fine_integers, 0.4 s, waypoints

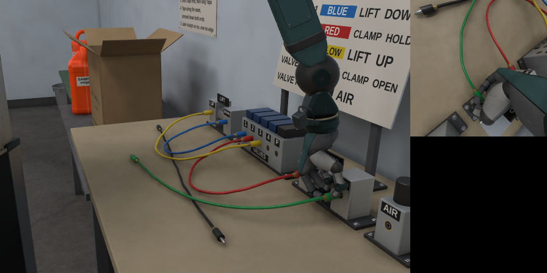R 632 -16 42, 51 -46 -73, -39 63 -67, 1, tips 20 36 105, 18 58 107, 6 45 63. Base. Camera 444 -746 406, -7 95 -32, 100 8 1
63241,-1592,4178,-8097,24923,-9098,86,1953,3570,10526,1842,5785,10726,631,4527,6251,0,0,0

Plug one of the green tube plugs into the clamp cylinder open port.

63130,-1638,4200,-7945,24938,-9132,676,1950,3059,10713,1839,6191,10751,633,4525,6261,3,0,2
